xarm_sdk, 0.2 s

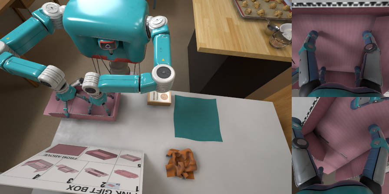R 446 -117 807, 0 1 -100, 100 7 0, 126, tips 0 -97 107, 82 0 117, 0 91 111, -82 0 117. L 438 23 784, 1 -5 -100, -75 66 -4, 126, tips 0 72 123, 73 0 123, 0 -73 123, -71 0 124. Base. Camera 726 267 1488, -47 -1 -88, -13 99 5
right.set_servo_cartesian([445.6, -116.5, 806.9, -179.9, -0.4, 93.9])
right.set_gripper_position(850)
right.move_thumb(0.0, -96.6, 107.2)
right.move_index(81.9, 0.0, 116.8)
right.move_middle(0.0, 90.5, 111.3)
right.move_ring(-81.9, 0.0, 116.8)
left.set_servo_cartesian([437.9, 23.3, 783.6, -177.8, -1.7, -131.2])
left.set_gripper_position(850)
left.move_thumb(0.0, 72.3, 123.3)
left.move_index(72.5, 0.0, 122.8)
left.move_middle(0.0, -72.9, 123.2)
left.move_ring(-70.9, 0.0, 123.9)
base.move(0.0, 0.0, 0.0)

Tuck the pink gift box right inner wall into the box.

right.set_servo_cartesian([446.2, -118.6, 804.2, -179.9, -0.3, 93.7])
right.move_thumb(0.0, -93.0, 110.1)
right.move_index(81.9, 0.0, 117.2)
right.move_middle(0.0, 86.6, 113.7)
right.move_ring(-82.0, 0.0, 117.2)
left.set_servo_cartesian([438.4, 23.7, 783.2, -178.1, -1.7, -131.1])
left.move_thumb(0.0, 77.6, 120.7)
left.move_index(72.4, 0.0, 123.4)
left.move_middle(0.0, -72.9, 123.5)
left.move_ring(-81.7, 0.0, 118.9)
base.move(0.2, 0.0, 0.0)
